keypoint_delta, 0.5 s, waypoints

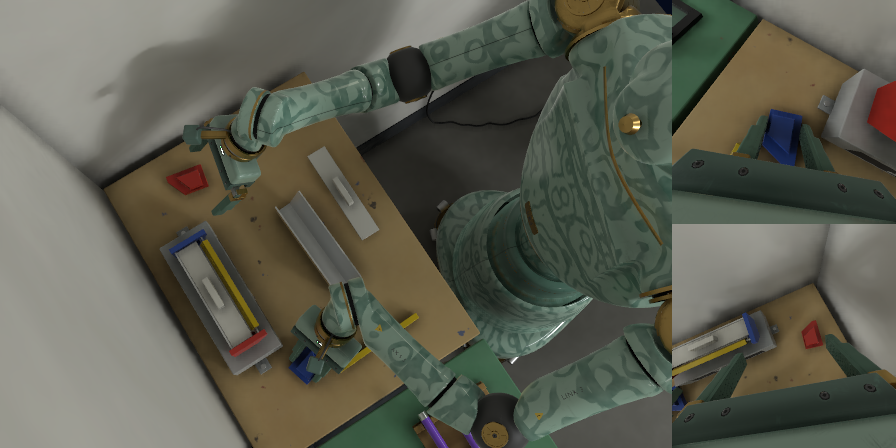R -227 1180 353, -54 82 -21, -36 0 93, 110. L -62 1326 45, -37 82 -43, -75 0 66, 45. Base. Camera 2206, -1 97 22, 100 1 0

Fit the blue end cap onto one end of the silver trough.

L501468500503504513487503511 B500500500
